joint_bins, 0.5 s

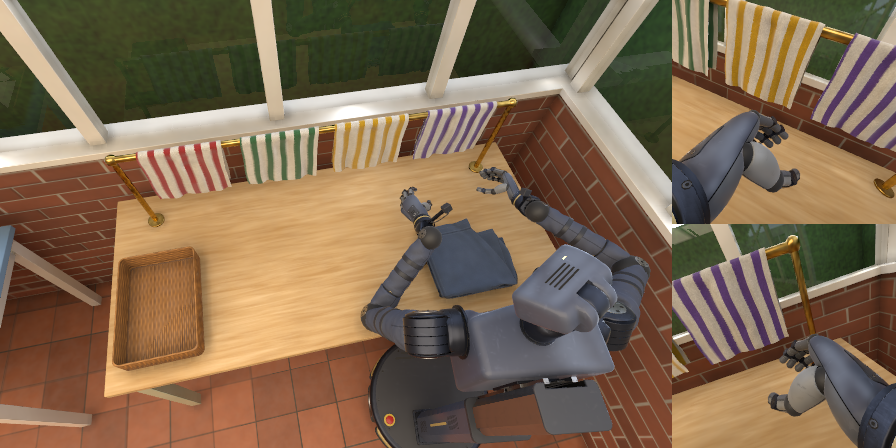R joints 53 51 -64 103 14 -28 116, 651 -136 162, 41 76 -51, 91 -35 21, 50, tips 15 14 124, 21 79 125, 4 79 125, -12 80 121, -27 82 109. L joints 20 15 -30 121 -17 -74 98, 592 101 163, 67 -49 -55, -66 -73 -15, 50, tips 15 -14 124, 21 -79 126, 4 -79 125, -12 -80 122, -28 -82 109. Torso joints 660. Base. Camera -136 485 1273, 49 -6 -87, -6 -100 3

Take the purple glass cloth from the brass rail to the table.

109 114 150 108 134 145 157 133 128 128 128 128 128 128 128 128 128 128 128 128 128 128 128 124 120 137 114 130 152 154 134 128 128 128 128 128 128 128 128 128 128 128 128 128 128 128 128 128 128 128
